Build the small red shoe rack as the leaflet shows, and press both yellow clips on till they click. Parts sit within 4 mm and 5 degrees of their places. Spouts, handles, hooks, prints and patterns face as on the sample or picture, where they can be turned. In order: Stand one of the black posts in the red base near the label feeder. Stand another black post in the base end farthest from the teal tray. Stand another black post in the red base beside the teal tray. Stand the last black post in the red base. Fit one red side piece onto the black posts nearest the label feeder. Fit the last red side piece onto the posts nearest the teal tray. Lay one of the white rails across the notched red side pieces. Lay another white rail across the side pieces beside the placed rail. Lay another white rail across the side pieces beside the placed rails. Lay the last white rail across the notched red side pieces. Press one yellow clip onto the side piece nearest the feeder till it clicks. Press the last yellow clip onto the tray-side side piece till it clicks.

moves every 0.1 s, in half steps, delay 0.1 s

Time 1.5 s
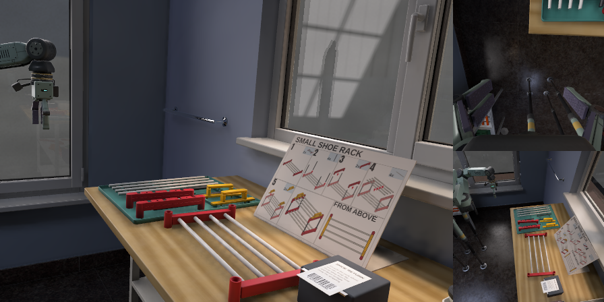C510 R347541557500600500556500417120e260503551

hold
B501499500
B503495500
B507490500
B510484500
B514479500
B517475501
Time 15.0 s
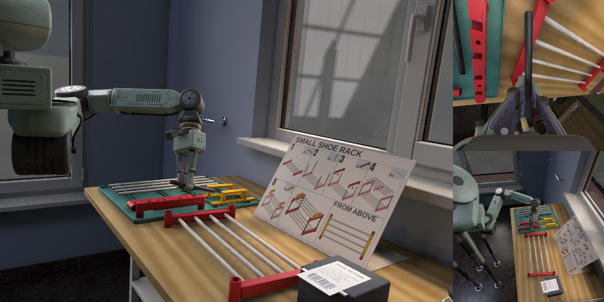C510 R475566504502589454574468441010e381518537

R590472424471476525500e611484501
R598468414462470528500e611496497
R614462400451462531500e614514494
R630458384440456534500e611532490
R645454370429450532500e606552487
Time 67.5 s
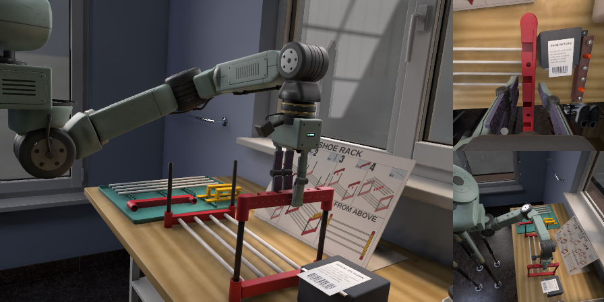C510 R529543424500600500547500412035e471500491

R470456545
R456484569
R446514582499498502500e443500580
R444528585
R442530589
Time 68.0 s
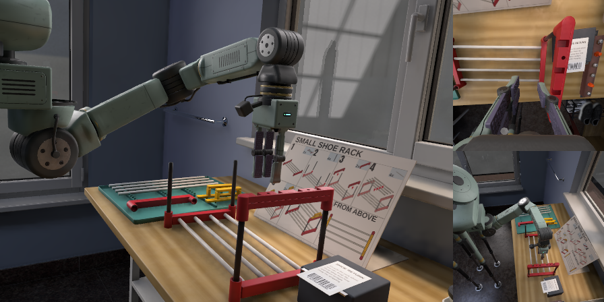C510 R519538439500600500548500412034e461497502

R442530589500498500500
R442530589
R442530589
R442530589501498503500
R442528589
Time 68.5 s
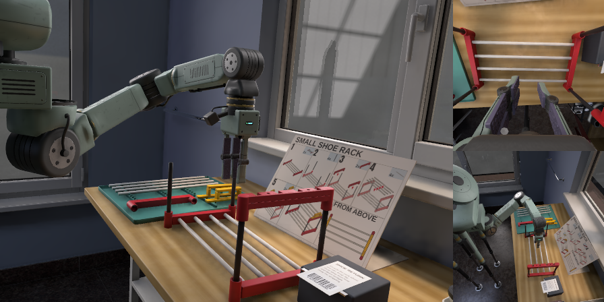C510 R504545460501600500548499412034e441503523

R443528587
R442530589502498501500
R442530589e406532537
R443528587e402524527
R444526585e396500514
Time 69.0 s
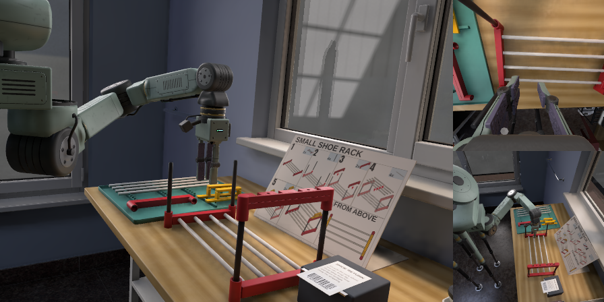C510 R487554486501600500550500413034e417512535

R443528587501498503500e393502511
R442528589e400518508
R442530589500498500500e401514499
R443528587e404500489
R440528588502498501500e409510488
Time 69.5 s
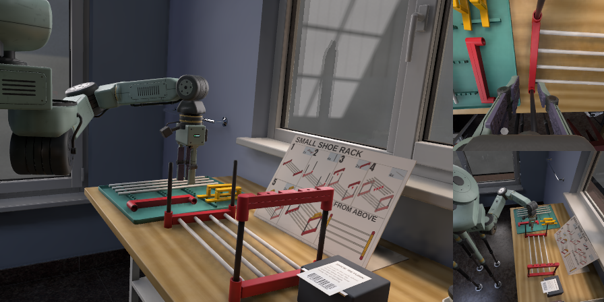C510 R473561507500600500551499414034e389515538

R440528588e421524488
R442528589
R445528584500498500500
R448536579
R456542569502498501500
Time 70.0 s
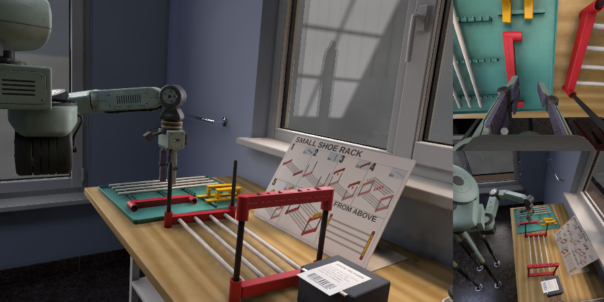C510 R457568530500600499552499415034e367522534

R472546546
R489544519
R498528503
R500510500
hold
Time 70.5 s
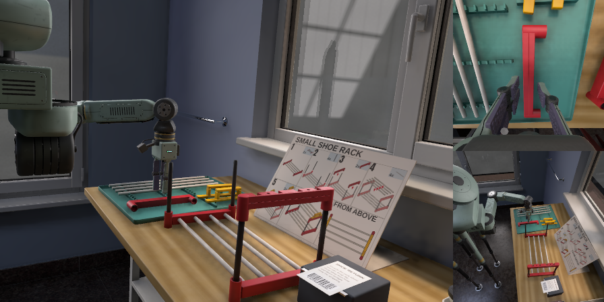C510 R450579540500600500553500415034e361528532

hold
hold
R500514500
R500530500
R501538498
R501536498
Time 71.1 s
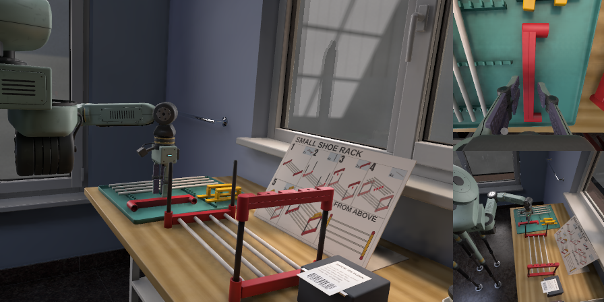C510 R450582540500600500553500415034e361530532

R500534500
R500530500
R500518500
R500506500
hold
